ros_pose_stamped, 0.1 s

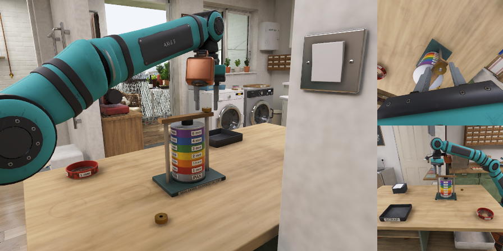R 948 -42 224, 0 0 -100, 44 -90 0, 44. Base. Camera 324 -435 342, 78 58 -23, 59 -81 -2
pose: {position: {x: 0.9484, y: -0.0424, z: 0.2244}, orientation: {x: 0.975, y: 0.224, z: 0.000, w: 0.001}}
gripper: {position: 0.0439}
base: {forward: 0.0000, left: 0.0000, turn_left: 0.000}

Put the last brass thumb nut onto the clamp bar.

pose: {position: {x: 0.9448, y: -0.0441, z: 0.2508}, orientation: {x: 0.952, y: 0.305, z: 0.000, w: 0.000}}
